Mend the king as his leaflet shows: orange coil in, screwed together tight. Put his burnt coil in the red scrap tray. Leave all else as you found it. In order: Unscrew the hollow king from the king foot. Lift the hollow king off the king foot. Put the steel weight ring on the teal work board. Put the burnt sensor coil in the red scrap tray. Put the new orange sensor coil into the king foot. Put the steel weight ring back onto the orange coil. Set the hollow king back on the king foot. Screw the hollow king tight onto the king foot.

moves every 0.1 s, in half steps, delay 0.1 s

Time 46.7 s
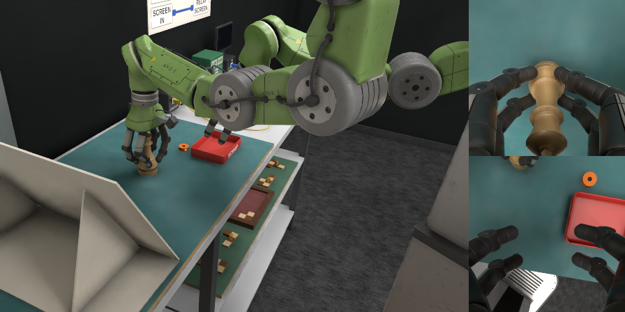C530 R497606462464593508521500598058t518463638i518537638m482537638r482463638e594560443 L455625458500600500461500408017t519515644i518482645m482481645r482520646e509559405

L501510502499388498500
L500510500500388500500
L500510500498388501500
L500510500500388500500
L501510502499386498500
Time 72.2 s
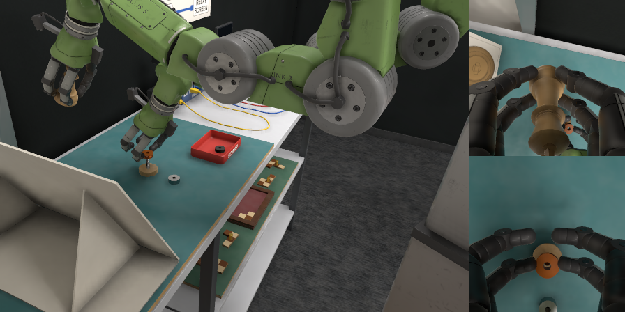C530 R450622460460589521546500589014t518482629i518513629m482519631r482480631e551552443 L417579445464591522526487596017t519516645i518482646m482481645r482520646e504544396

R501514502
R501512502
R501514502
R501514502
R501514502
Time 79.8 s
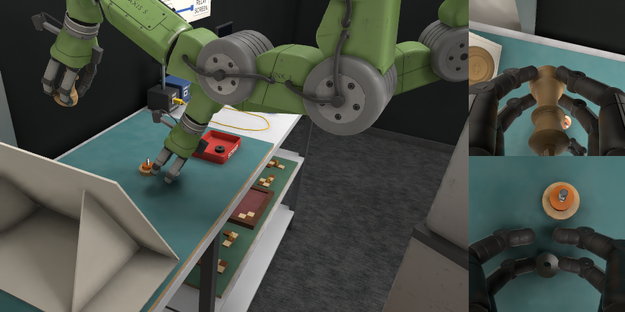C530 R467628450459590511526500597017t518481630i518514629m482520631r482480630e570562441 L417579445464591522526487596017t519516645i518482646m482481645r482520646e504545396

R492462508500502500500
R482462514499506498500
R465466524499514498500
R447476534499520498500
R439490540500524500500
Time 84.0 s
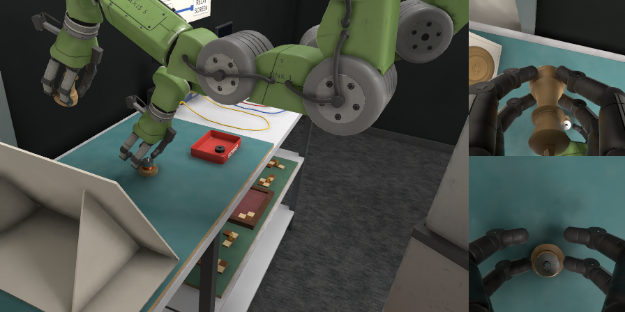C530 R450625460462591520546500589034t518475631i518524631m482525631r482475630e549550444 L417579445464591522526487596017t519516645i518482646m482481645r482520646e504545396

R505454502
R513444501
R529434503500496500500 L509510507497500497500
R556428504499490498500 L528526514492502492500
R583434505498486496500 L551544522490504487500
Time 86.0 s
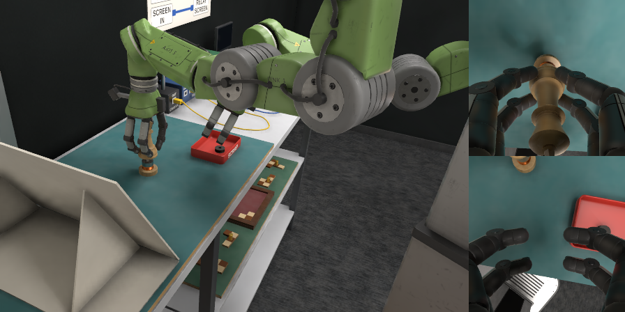C530 R495607460463592508520500598034t518475631i518525631m482525631r482475630e594561442 L455617457500600500534500594018t519516645i518482646m482481646r482520646e509551404

L497518503
L496522502
L496518502
L499512503
hold
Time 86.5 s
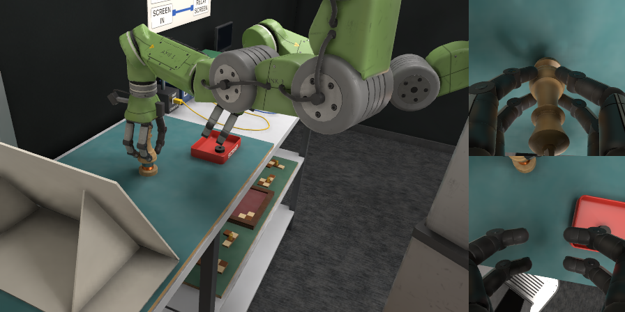C530 R495607460463592508520500598034t518475631i518525631m482525631r482475630e594561442 L455620457501600500534500594018t519516645i518482646m482481646r482520646e508552404

hold
hold
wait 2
L502504504499500503500
hold
L502506504
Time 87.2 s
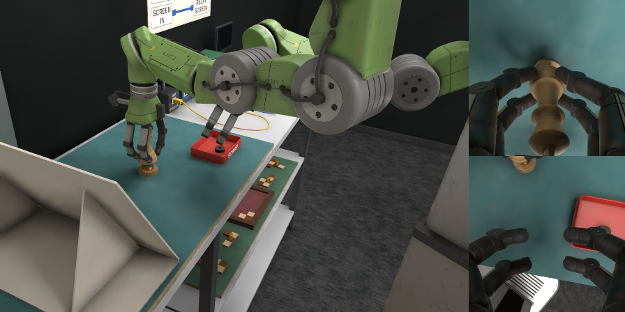C530 R495607460463592508520500598034t518475631i518525631m482525631r482475630e594561442 L455621457499600500534501594018t519516645i518482646m482481646r482520646e509552404

L499508503
L499512503
L499512503
L499514503
L501514502
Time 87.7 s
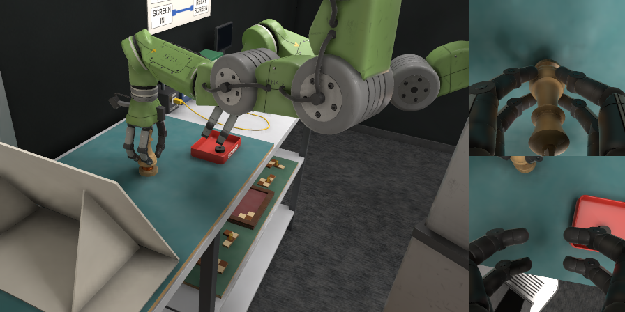C530 R495607460463592508520500598034t518475631i518525631m482525631r482475630e594561442 L455623457499600500534500594018t519516645i518482646m482481646r482520646e509553404

L501516502
L502514504
L500510504
hold
Lt500494498i500513495m500514495r500485495
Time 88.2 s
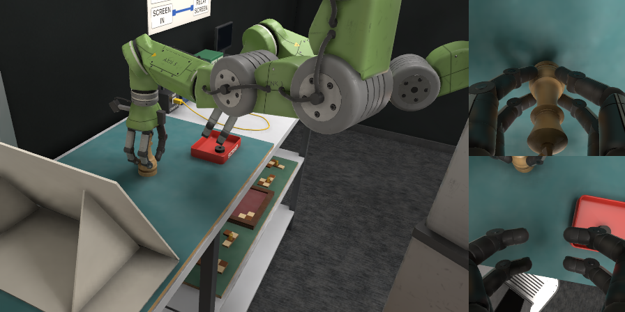C530 R495607460463592508520500598034t518475631i518525631m482525631r482475630e594561442 L455625457499600500534500594017t519516645i518482646m482481646r482520646e509554404

Lt500493497i500515494m500516494r500483494
L499506503500506500500t500491497i500517493m500518493r500481493
L499506503500544500500
L501508502498586501500t499492497
L501508502498610501500
L501508502497616499500
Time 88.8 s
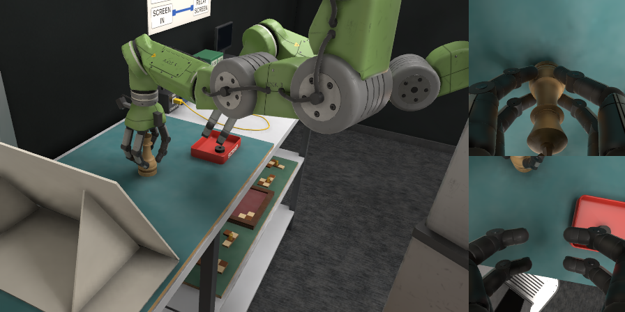C530 R495607460463592508520500598034t518475631i518525631m482525631r482475630e594561442 L455625458499600500574501567016t519514644i518482646m482481646r482520646e509555404

L501508502497618499500
L501508502498618501500
L500506500498616501500
L500508500498616501500
L498508501497616499500
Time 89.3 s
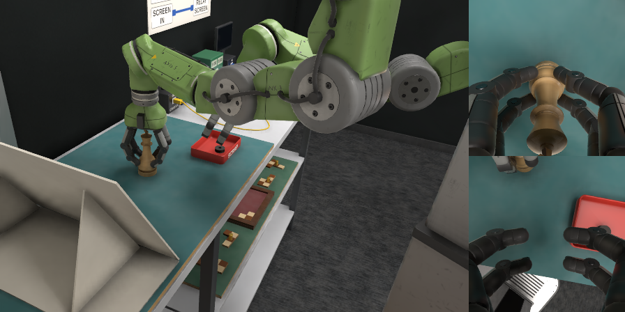C530 R495607460463592508520500598034t518475631i518525631m482525631r482475630e594561442 L455625458499600500596501472016t519514644i518482646m482481646r482520646e509558404

L499506503497616499500
L499508503498616501500
L499508503500616500500
L499508503500616500500
L499508503498616501500
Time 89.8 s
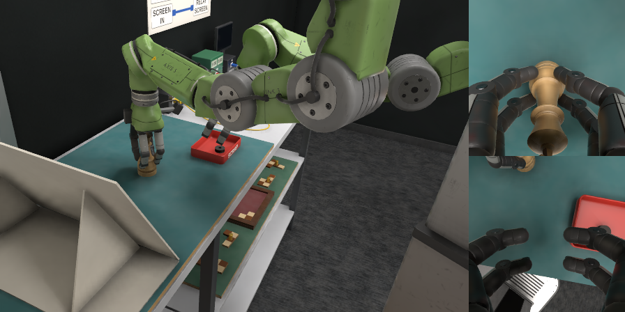C530 R495607460463592508520500598034t518475631i518525631m482525631r482475630e594561442 L455625457500600500527500404016t519514644i518483646m482481646r482520646e509561404

L499508503498616501500
L497508503498616501500
L497506503499616498500
L499506503499616498500
L499508503500616500500
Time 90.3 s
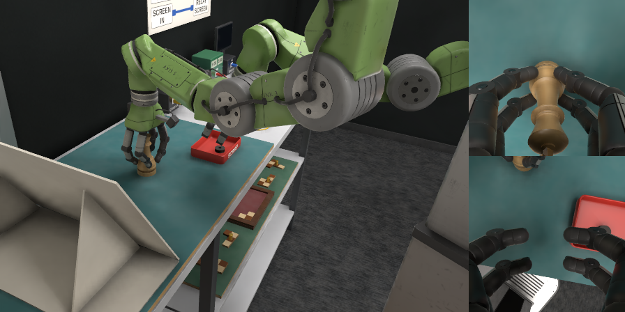C530 R495607460463592508520500598034t518475631i518525631m482525631r482475630e594561442 L455625457500600500433500426016t519514645i518483646m482481646r482520646e509563404

L502508504498618501500
L502508504498616501500
L500508504497616499500
L502508504499616498500
L502508504499618498500
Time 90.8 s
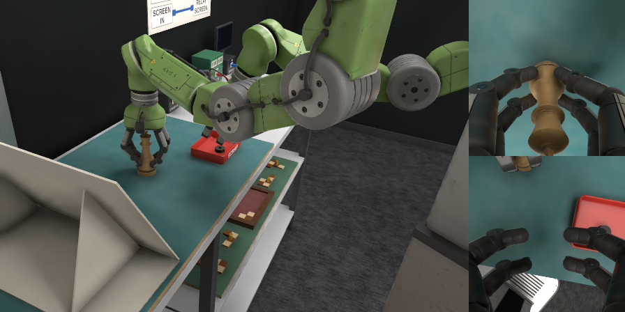C530 R495607460463592508520500598034t518475631i518525631m482525631r482475630e594561442 L455625457499600500402499518016t519515645i518483646m482481646r482520646e509566404

L502508504500616500500
L502508504498608501500
L502508504498572501500
hold
L503508503499506498500
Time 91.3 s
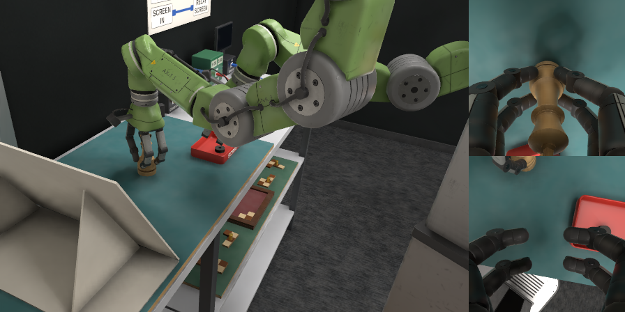C530 R495607460463592508520500598034t518475631i518525631m482525631r482475630e594561442 L454625457499600500438499579016t519515645i518483646m482481646r482520646e509567404

hold
hold
L501506502500496500500t499493497m500517493
L501506502500494500500t499498498i500510495m500511495r500487495
Re499484498 L501506502498492501500t499506501i500499499m500500499r500498499e501504493
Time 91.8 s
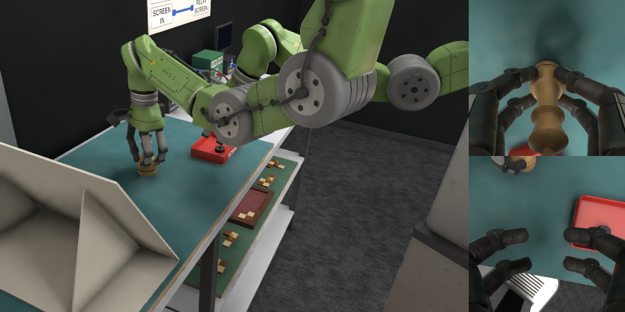C530 R495607460463592508520500598034t518475631i518525631m482525631r482475630e594561442 L455625457499600500437499577016t519515644i518483645m482481646r482520646e509567404

L501506502498492501500t499512502i500490501m500492501r500507500e500506496
L501504502498490501500t499513503i500488502m500490502r500508501
L501504502500488500500t500510502m500490502r500509502
L500502504500482500500t500504501i500496501m500496501r500506501
L499502503500470500500t500500499i500499500m500499500r500501500
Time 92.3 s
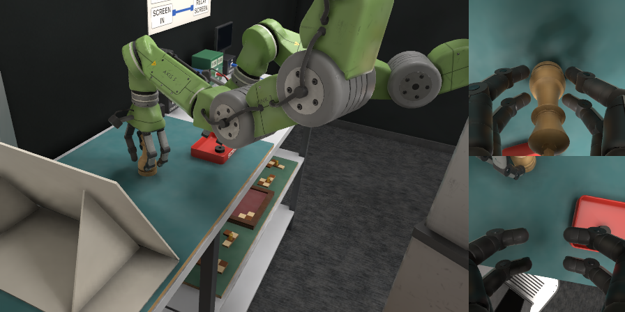C530 R495607460463592508520500598034t518475631i518525631m482525631r482475630e594560442 L455625457499600500429500570041t518529647i518472647m482471647r482529647e509568404

L500502504500438500500
L499504503500404500500t500499500
L499502503500386500500
L501502502500382500500
L502504504500382500500
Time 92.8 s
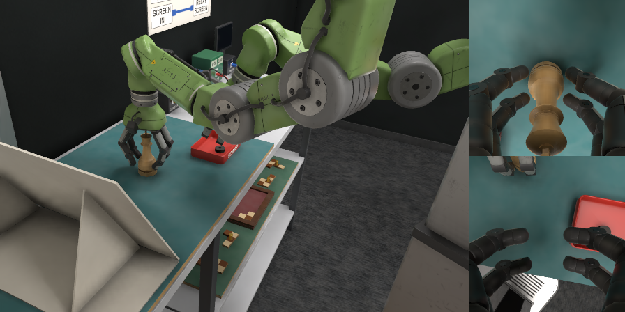C530 R495607460463592508520500598034t518475631i518525631m482525631r482475630e594560442 L455625457499600500400499498040t518528647i518472647m482472647r482529647e509566404

L500504504500382500500
L499504503500382500500
L499502503501382502500
L501502502501382502500
L502502504500380500500
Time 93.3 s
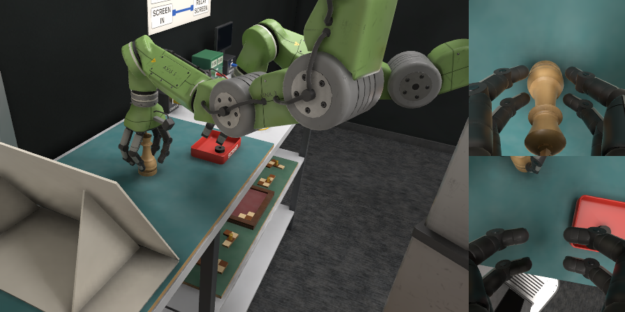C530 R495607460463592508520500598034t518475631i518525631m482525631r482475630e594560442 L455625457499600500451499413040t518528647i518472647m482472647r482529647e509562404

L501504502502380499500
L499504503500382500500
L499504503500382500500
L500502504501382502500
L499502503501382502500
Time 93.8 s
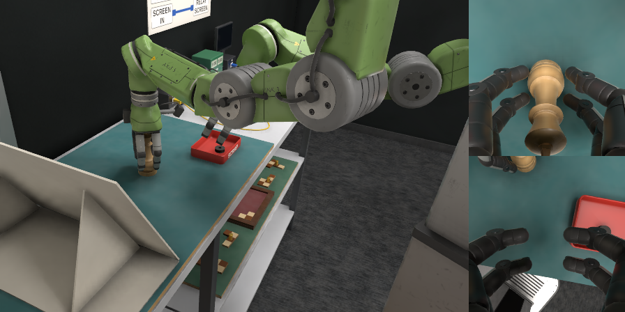C530 R495607460463592508520500598034t518475631i518525631m482525631r482475630e594560442 L455625457499600500551500414040t518528647i518472647m482472647r482529647e509558404

L501502502500382500500
L501502502502382499500e499496494
L501504502501382502500
L500504504501382502500
L500502504500382500500
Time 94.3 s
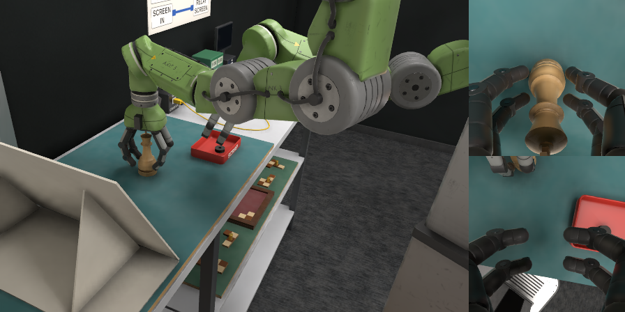C530 R495607460463592508520500598034t518475631i518525631m482525631r482475630e594560442 L455625457499600500600501501040t518528647i518472647m482472647r482529647e509556404

L499502503500382500500
L499502503500382500500
L500504504501382502500
L502502504501388502500
L501504502500428500500
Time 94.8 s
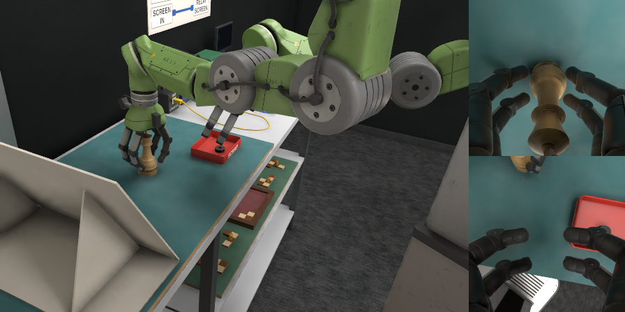C530 R495607460463592508520500598034t518475631i518525631m482525631r482475630e594560442 L455625457499600500551501586040t518528647i518472647m482472647r482529647e508552405

L501502502500472500500
hold
L500502504500500500500
hold
Lt500496500i500503500m500503500r500497500
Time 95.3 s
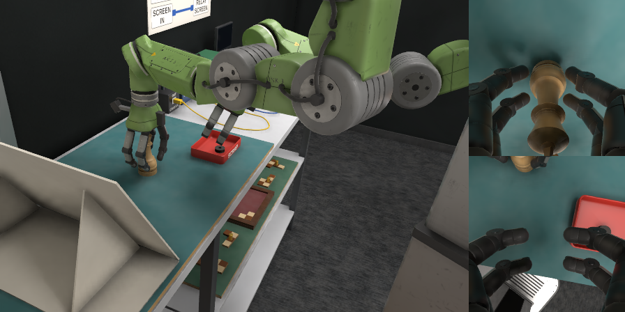C530 R495607460463592508520500598034t518475631i518525631m482525631r482475630e594560442 L455625457500600500539500592040t518528647i518472647m482472647r482529647e508551405

Lt500491500i500509500m500509500r500491500
Lt500488500i500512500m500513500r500488500
Lt500497499i500503499m500504499r500497499
Lt500495498i500508497m500508497r500492497
L501506502t500491495i500513494m500514493r500487494
Lt500488495i500516494m500517493r500484494
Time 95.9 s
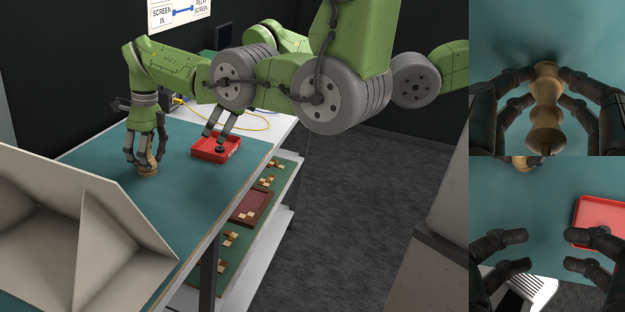C530 R495607460463592508520500598034t518475631i518525631m482525631r482475630e594560442 L455625457500600500539500592021t518519646i518481646m482481646r482519646e508551405

L499508503i500516494r500484494
L499510503t500490496m500517493r500483493
Lt500489496i500518493m500518493r500482493
L499510503500508500500
L499510503498546501500
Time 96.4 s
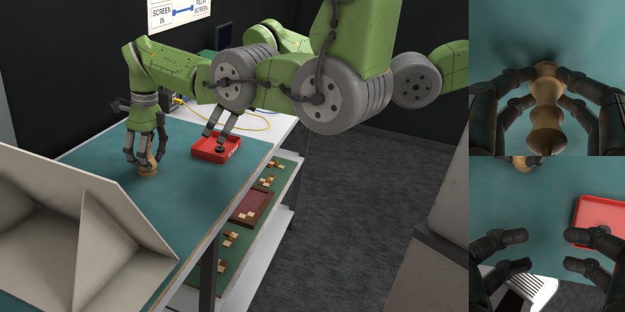C530 R495607460463592508520500598034t518475631i518525631m482525631r482475630e594560442 L455625457500600500540500592018t519516645i518481645m482481646r482519645e508551405

L499510503498588501500
L499510503497612499500
L499508503499618498500
L501508502499618498500
L501508502500618500500
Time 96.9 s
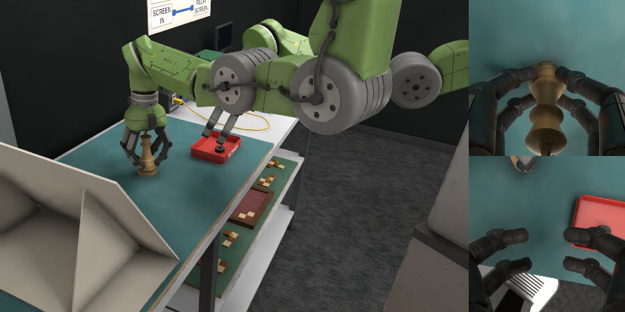C530 R495607460463592508520500598034t518475631i518525631m482525631r482475630e594560442 L455625457500600500594500534018t519516645i518482645m482481646r482519645e508554405

L501508502498620501500
L501510502497620499500
L501510502497620499500
L501508502497620499500
L501508502497618499500
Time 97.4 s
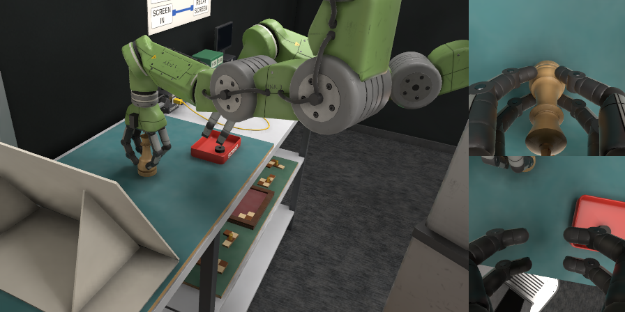C530 R495607460463592508520500598034t518475631i518525631m482525631r482475630e594560442 L455625457499600500577501436018t519516645i518481645m482481646r482519645e509557404

L499510503497618499500
L499510503497618499500
L501508502497618499500
L501508502497618499500
L501510502497620499500
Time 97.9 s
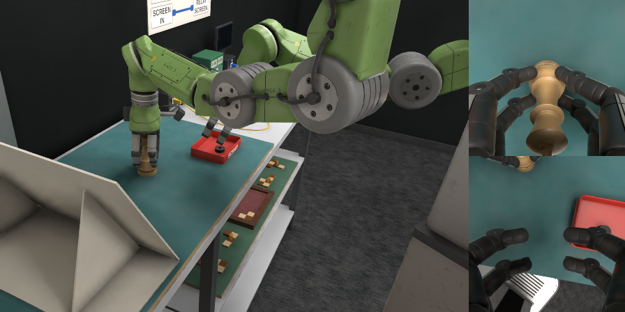C530 R495607460463592508520500598034t518475631i518525631m482525631r482475630e594560442 L455625458499600500485500401018t519516645i518482645m482482646r482519645e509560404

L501510502498620501500
L501510502498618501500
L501510502497618499500
L501508502497618499500
L501508502498618501500
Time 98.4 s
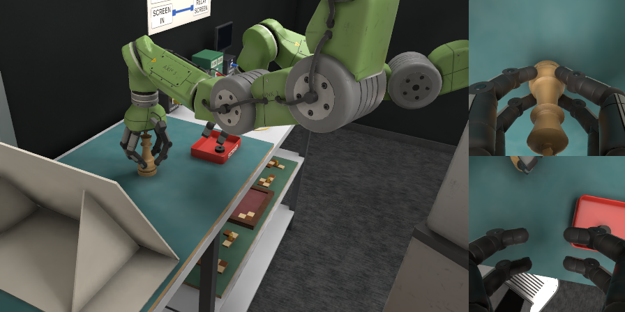C530 R495607460463592508520500598034t518475631i518525631m482525631r482475630e594560442 L455626458500600500407500463018t519516645i518482645m482482645r482519645e509563404

L501510502498618501500
L501510502500620500500
L499508503499620498500
L499508503498618501500
L501508502498610501500
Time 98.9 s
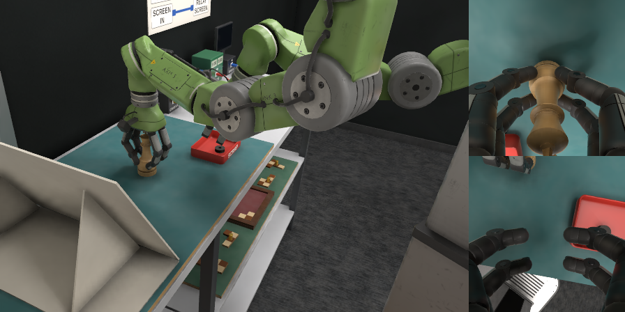C530 R495607460463592508520500598034t518475631i518525631m482525631r482475630e594560442 L455626457500600500421500561018t519516645i518481645m482482646r482519645e509565404

L501508502498574501500
hold
L501508502500506500500
hold
Lt499491496i500517493
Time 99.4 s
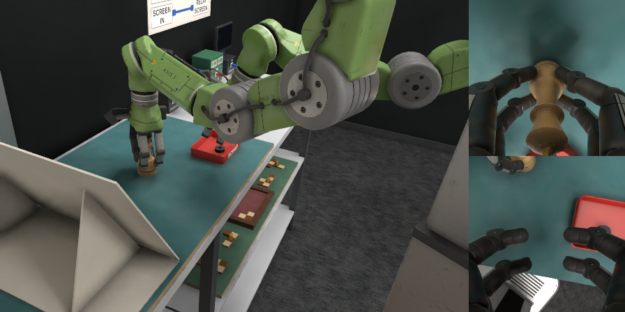C530 R495607460463592508520500598034t518475631i518525631m482525631r482475630e594560442 L455626457499600500453500588018t519516645i518482645m482482646r482519645e509566404

L501506502500498500500t499496498i500511496m500511496r500488496
L501504502500494500500t499505500i500500499m500500499r500500499
L501504502500492500500t499511502i500491501m500491501r500508501
L500504504500490500500t499512502i500490501m500489501r500509501
L500502504500490500500t500510502i500489502m500489502r500510502
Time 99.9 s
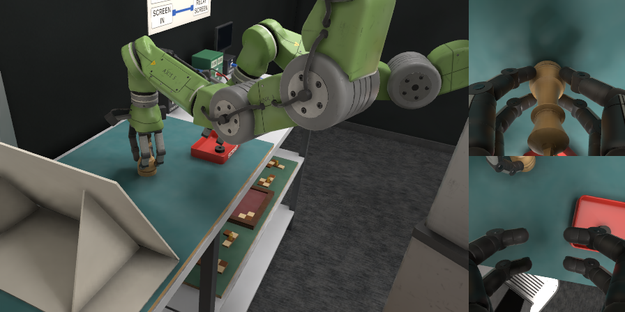C530 R495607460463592508520500598034t518475631i518525631m482525631r482475630e594560442 L455626457500600500449500586033t518525646i518476646m482476646r482524646e509566404

L500502504500488500500t500504501i500495501m500495501r500505501
L501502502498482501500t501500500i500499500m500499500r500501500
L501502502498470501500t500499500
L499502503500436500500i500501500
L499504503500402500500
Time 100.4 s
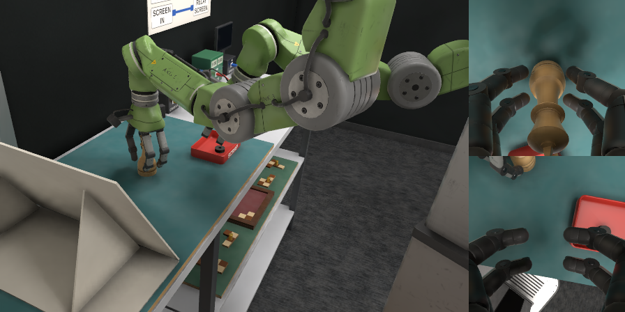C530 R495607460463592508520500598034t518475631i518525631m482525631r482475630e594560442 L455625457499600500428500569041t519529647i518472646m482472647r482528647e509565404

L499504503500382500500
L502504504500378500500
L501502502501376502500
L501502502501376502500
L499504503500376500500
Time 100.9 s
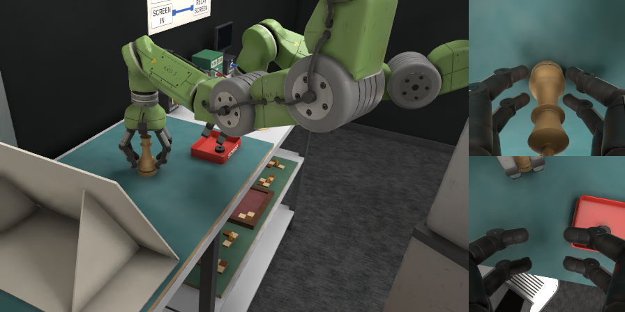C530 R495607460463592508520500598034t518475631i518525631m482525631r482475630e594560442 L455626457499600500405499470040t518528647i518472647m482472647r482528647e509562404

L500504504502378499500
L500502504500378500500
L499502503500378500500
L499502503501378502500e501494493
L501504502501378502500
